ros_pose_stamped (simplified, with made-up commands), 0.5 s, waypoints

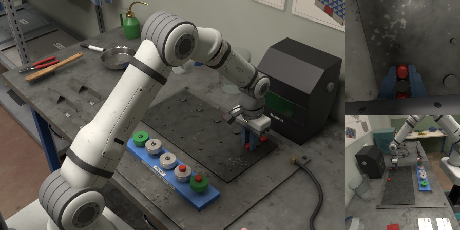R 632 -63 938, 0 0 -100, 11 99 0, 18. Base. Camera -208 -612 1823, 55 57 -61, 69 -72 -5
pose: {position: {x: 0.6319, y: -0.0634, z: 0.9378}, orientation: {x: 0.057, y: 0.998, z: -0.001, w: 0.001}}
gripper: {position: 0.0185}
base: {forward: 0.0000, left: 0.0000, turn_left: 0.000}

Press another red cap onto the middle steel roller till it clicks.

pose: {position: {x: 0.5149, y: 0.0034, z: 0.9935}, orientation: {x: 0.057, y: 0.998, z: -0.001, w: 0.001}}
gripper: {position: 0.0000}
